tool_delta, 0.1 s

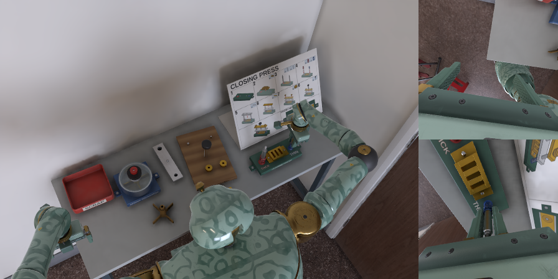R 387 1492 929, 1 100 0, -32 0 95, 18. L -381 1328 436, 0 100 0, 91 0 42, 110. Base. Camera 1559, 3 85 53, 100 -3 0

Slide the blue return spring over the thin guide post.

R500500500499500500540 L500500500 B500500500
